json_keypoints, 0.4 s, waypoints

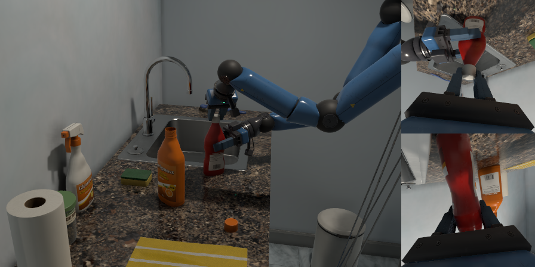R 683 58 119, 79 58 -21, -59 81 0, 52. L 677 52 225, 24 -52 -82, 91 42 0, 29. Camera 516 1328 681, 15 -91 -38, -98 -17 2
{"right": {"points": [588.6, -11.7, 144.8, 704.4, 28.8, 119.1, 661.6, 86.8, 119.1]}, "left": {"points": [648.5, 114.9, 323.2, 699.4, 62.4, 224.9, 654.8, 41.7, 225.2]}}

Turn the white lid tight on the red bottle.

{"right": {"points": [588.5, -12.0, 144.0, 701.5, 32.6, 118.8, 664.5, 82.8, 118.8]}, "left": {"points": [668.8, 120.7, 322.8, 687.7, 53.7, 224.5, 667.1, 51.0, 224.6]}}
